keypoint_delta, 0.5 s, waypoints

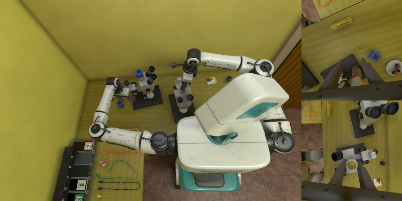R 50 903 552, -17 98 4, 20 -1 98, 36. L -339 1071 557, 6 100 1, -97 5 24, 62. Base. Camera 1240, -14 88 45, 99 16 0

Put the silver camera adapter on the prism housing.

R500500500507499535493500464 L429540535494498451487504551 B500500500
